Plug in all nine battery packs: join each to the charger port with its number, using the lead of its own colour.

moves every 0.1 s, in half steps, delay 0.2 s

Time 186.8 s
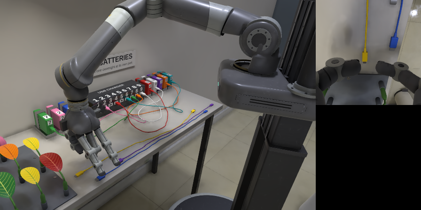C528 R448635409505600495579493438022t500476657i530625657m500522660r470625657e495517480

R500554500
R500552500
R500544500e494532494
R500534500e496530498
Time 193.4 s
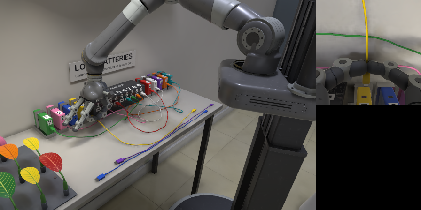C528 R442641474501600490437493423000t500487658i530622659m500507661r470626655e511508505

hold
hold
R492500506
R486500513500502502500
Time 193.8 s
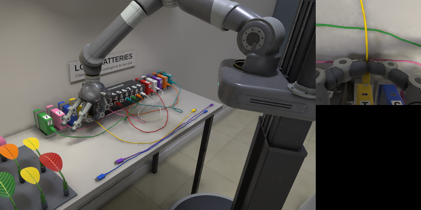C528 R440641475501600491437493422000t500487658i530622659m500507661r470626655e511508505

R486500513
R490500510
R492498508
R490498508
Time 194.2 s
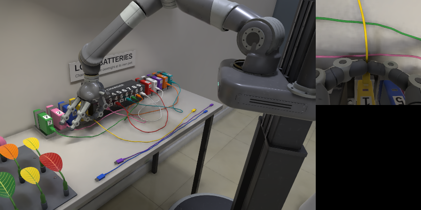C528 R438642477500600491437493423000t500487658i530622659m500507661r470626655e511510505

R490500506500498500500
R490500506500496500500
R488496508500494500500
R486494511500492502500
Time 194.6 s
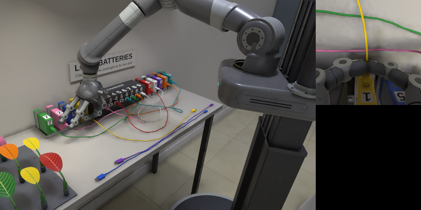C528 R436642479500600490437493422000t500487658i530622659m500507661r470626655e511512505

R486496509502494502500
R488496510
hold
hold
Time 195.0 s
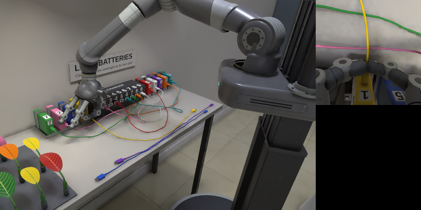C528 R435641479501600491441493420000t500486658i530622659m500507661r470626655e510512505

hold
hold
R490496506500496500500
R488496508500492500500
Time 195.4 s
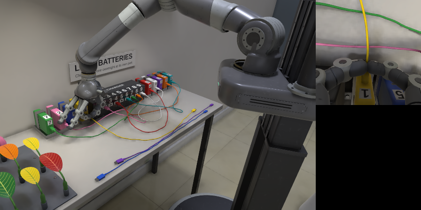C528 R435641479501600491441493420000t500487658i530622659m500507661r470626655e510512505

hold
R488498510
hold
R488498508
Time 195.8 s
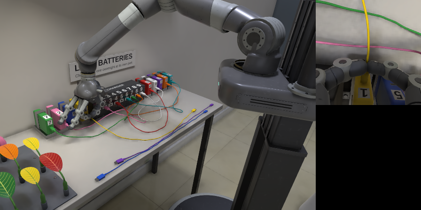C528 R435641479502600491444493418000t500486659i530622659m500507661r470626655e510513505

R492498506500502502500
R498500502500504502500
R502500500500506500500
R504500498
R506500498500502500500
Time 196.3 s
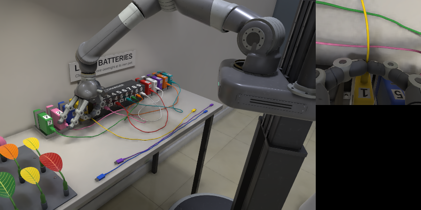C528 R435641479501600490441493419000t500486659i530622659m500507661r470626655e510512505

hold
hold
hold
R502500498t500495499i500503498m500511499r500498502
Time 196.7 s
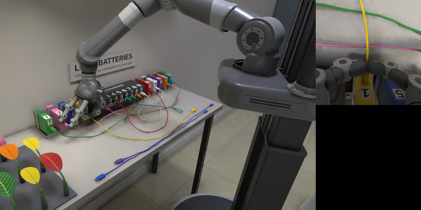C528 R435641479500600491440493420000t500487659i530622659m500507661r470626655e511512505

R500500500t500487500m500519499
Rt500486500m500521499
R500496500t500492500m500509500
R506482496t500498500m500500501r500501500
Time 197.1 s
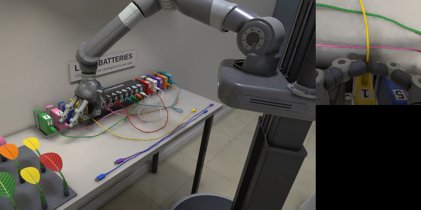C528 R435641479501600490440493420015t500480658i530624658m500518659r470624657e511512505

R516464491t500501500
R534450493500506500500
R550448500500512500500e539436513
R571466517500522500500e549436518
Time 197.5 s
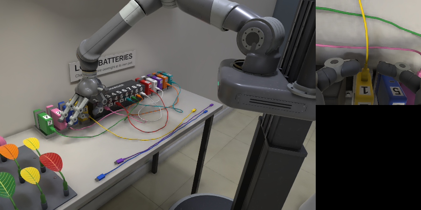C528 R437636478500600490440493421024t500476658i530625657m500523660r470625656e514504505

R587486535500532500500e555440520
R594498542500534500500e555444516
R594500542500534500500
R594500542502536498500e540442490
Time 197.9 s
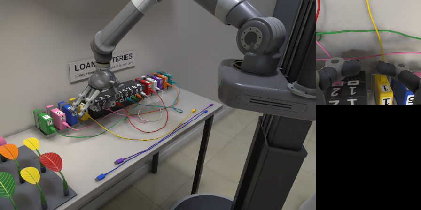C528 R454629483497600491426492434023t500476658i530625657m500522660r470625657e525490509

R592500543502536498500e531440477
R592500543500534500500e527446475
R594500542500534500500e529452479
R594500542502534498500e527460483
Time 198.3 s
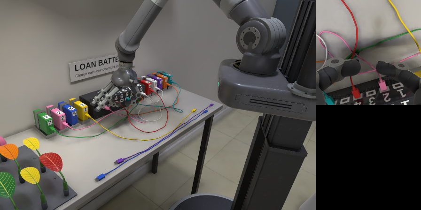C528 R474630493495600493410492456023t500476658i530625657m500522660r470625657e533477505

R592500543502534498500e528468487
R592500543502534500500e530472493
R594500542502536500500e532476499
R594500542500536498500e534482503
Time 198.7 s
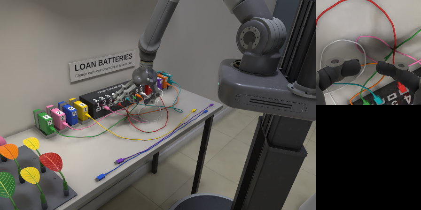C528 R495630502493600496402492481023t500476658i530625657m500522660r470625657e540469503

R594500542500534498500
R594502542502534498500
R594500542502534498500
R592500543502534498500
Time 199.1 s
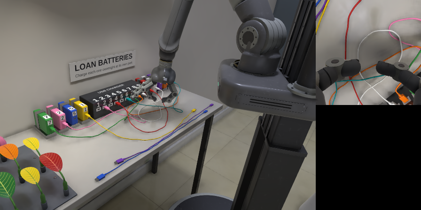C528 R516630512492600498401492508023t500476658i530625657m500522660r470625657e549466504

R594500544502536498500
R594500544502536500500
R592502541502534500500
R586508539502532498500
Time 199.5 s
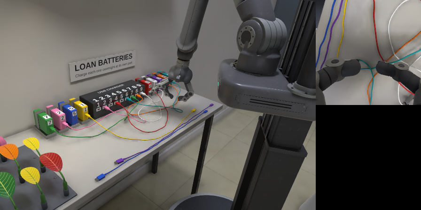C528 R536630522493600501407493535023t500476658i530625657m500522660r470625657e560464508

R575516533500528498500
R549526522500518498500
R522532511500508498500
R506522504
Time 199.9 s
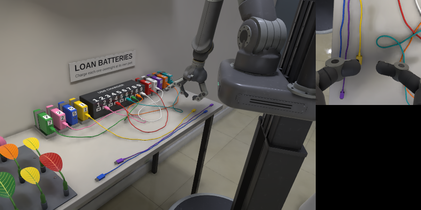C528 R554632530493600503417493555023t500476658i530625657m500522660r470625657e569467514

R500508500502500500500
R500500500502500500500
hold
hold
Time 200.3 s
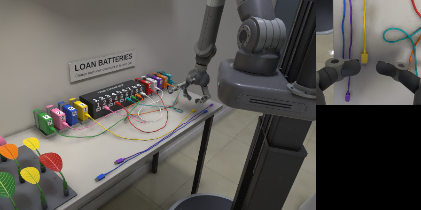C528 R556636530494600504418493557023t500476658i530625657m500522660r470625657e567469516

R500512500
R502528500
R500544502
R500552502
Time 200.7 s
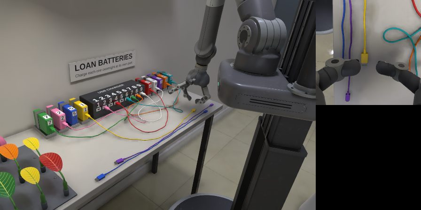C528 R556638530494600504418493557023t500476658i530625657m500522660r470625657e565472518

R500548500500498500500
R500538500
R500530498
R500522500
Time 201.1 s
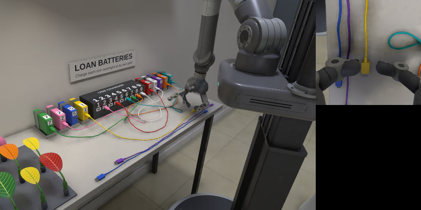C528 R556649531494600504418493556023t500476658i530625657m500522660r470625657e559482524

R500512500
hold
hold
Rt500504500m500495500
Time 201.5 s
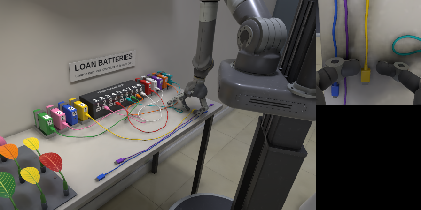C528 R556652531494600504418493556023t500476658i530625657m500522660r470625657e558485525

hold
Rt500504500m500495500
Rt500504500m500495500
Rm500495500
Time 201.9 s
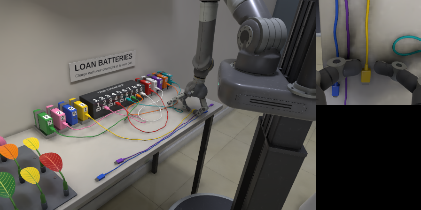C528 R556652531494600504418493556015t500479658i530625657m500517660r470625657e558485525

Rt500504500m500495500
Rt500504500m500495500
Rt500504500m500495500
Rt500505500m500495500
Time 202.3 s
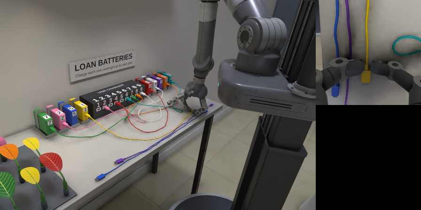C528 R556652531494600504418493556006t500483658i530625657m500512660r470625657e558485525

Rt500505500m500495500
R500494500t500505499m500494499
R500482500t500503498i500499501m500494497r500499501
R500466500t500504497i500497503m500493496r500496503
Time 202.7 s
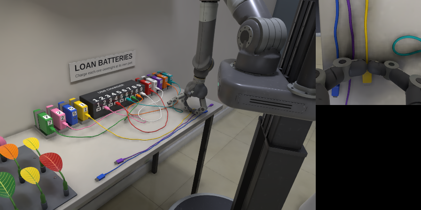C528 R556652531494600504418493556000t500487659i530625657m500507661r470625657e558484525

R500450500t500505497i500494505m500492495r500495504
R500442500t500505497i500493505m500491495r500494505
R500438500i500494505m500491494r500493505
R500442500t500506496i500493505m500490494r500493505
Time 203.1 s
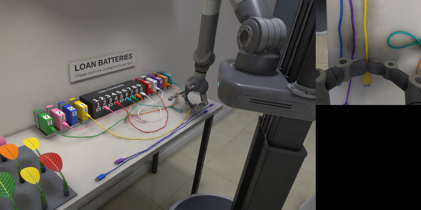C528 R556642531494600504418493556000t500487659i530619662m500507661r470620661e563475520

R500456500t500507496m500489493r500494505
R500474500
R500490500m500488492r500497502
R500498500t500508495i500497502m500487492
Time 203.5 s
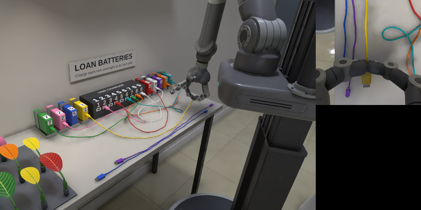C528 R556632531494600504418493556000t500487659i530612666m500507661r470613666e569466513

Ri500495504r500497501
Rt500509495i500493504m500486491r500494503
Ri500515488r500515489
Ri500519486r500515489
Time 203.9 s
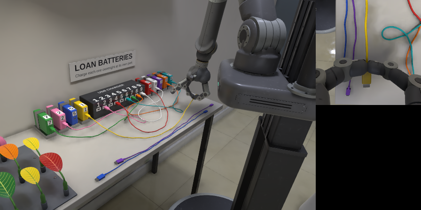C528 R556632531494600504418493556000t500487659i530608670m500507661r470608669e570466513

Ri500515488r500515488
Ri500506495
hold
hold
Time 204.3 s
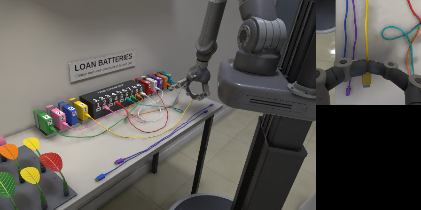C528 R556632531494600504418493556000t500487659i530626656m500507661r470622659e570466513

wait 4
R480494501500492500500
R456488500500484500500
R430484499500476500500
R410480499498468500500
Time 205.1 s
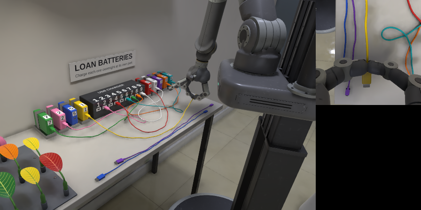C528 R553631531494600504415493553000t500487659i530626656m500507661r470623659e568465512

R398476500498462500500
R396476500498460502500
R396478494498460502500
R395480488498460502500
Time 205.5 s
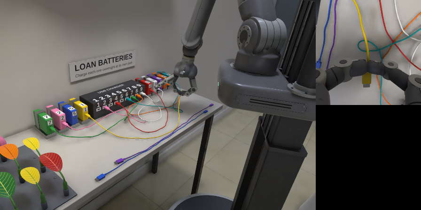C528 R533626530493600501405493530000t500487659i530626656m500507661r470623659e564464510

R397486478498460502500e476516509
R401494468498460500500e468522511
R406502456498460500500
R410508443498460502500
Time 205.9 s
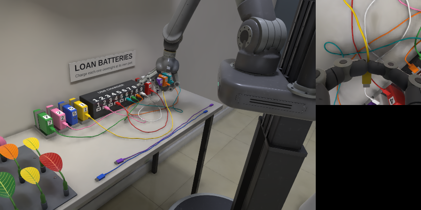C528 R513623527493600498400493503000t500487659i530626656m500507661r470623658e560466511

R415512435498460502500
R419514431498460500500
R421516429500462500500
R419518429500462502500
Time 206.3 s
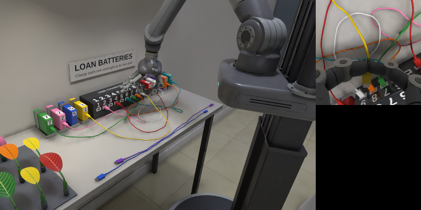C528 R490625514495600494405493469000t500487659i530626656m500507661r470623658e546474511

R421518429498460500500
R421516429498460500500
R421518431498462500500e444548492
R422522437498466500500e444554492
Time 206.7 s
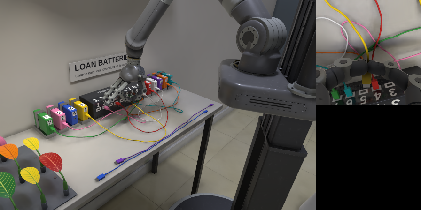C528 R473629498498600492419493442000t500487659i530626656m500507661r470623658e532482509

R431534463500474500500e448558494
R444544488500482502500
R460544508
R475536515500498502500
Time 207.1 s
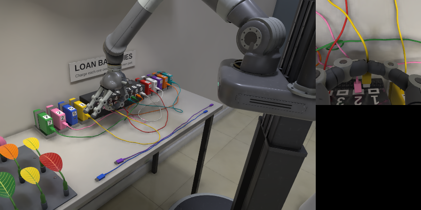C528 R457635487501600491435493424000t500487659i530626656m500507661r470623658e521495508

R488520510
hold
hold
hold
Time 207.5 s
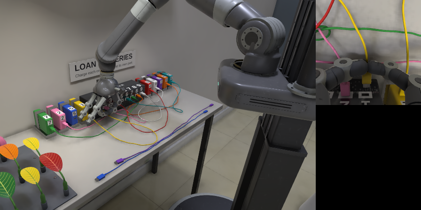C528 R452642489500600490437493423000t500487659i530626656m500507661r470623658e518500508

R494500506
R488500512
R488500512
R490500508
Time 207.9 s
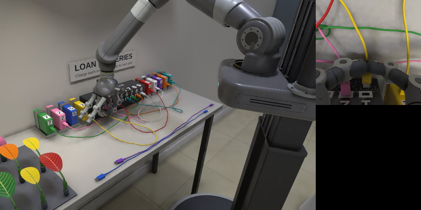C528 R451641490500600491437493423000t500487659i530626656m500507661r470623658e518501509

R490498506
R490498506
R490500508500498500500
R490500508500496500500
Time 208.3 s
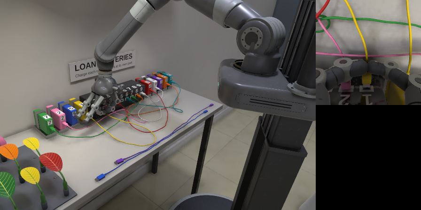C528 R449641492500600491437493423000t500487659i530626656m500507661r470623658e518502509

R488498508500494500500
R484498509500492500500
R486498509
hold
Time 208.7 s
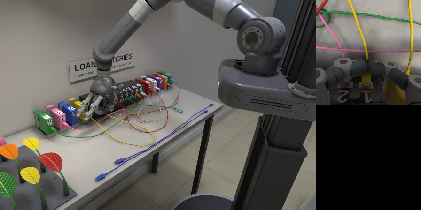C528 R448641492501600490440493421000t500487659i530626656m500507661r470623658e517504510

hold
R488498508500494502500
R484498511500492502500
R482500511500494502500
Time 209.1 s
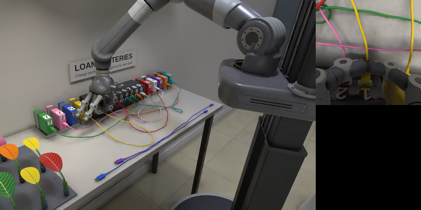C528 R447641493501600491441493420000t500487659i530626656m500507661r470623658e517505510

hold
hold
R484500513
R490500508500502502500
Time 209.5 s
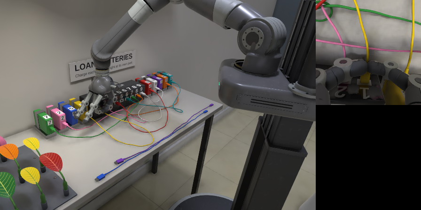C528 R447641493502600491443493418000t500487659i530626656m500507661r470623658e517505510

R494502506500504502500
R500502502500504502500
R502502500500504500500
hold
